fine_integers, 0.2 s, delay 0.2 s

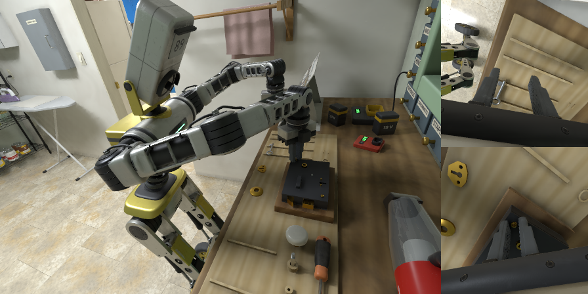R 476 82 85, 0 0 -100, 75 66 0, 15. L 384 314 111, 0 0 -100, 100 10 0, 45. Base. Camera 491 -573 539, -33 79 -52, 94 31 -14
47573,8199,8466,-12884,-28636,47,1491,38429,31410,11129,21108,23237,2,4487,0,0,0

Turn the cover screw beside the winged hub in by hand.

47574,8182,8350,1406,-31384,56,1491,38432,31416,11118,21109,23239,0,4487,-4,2,1
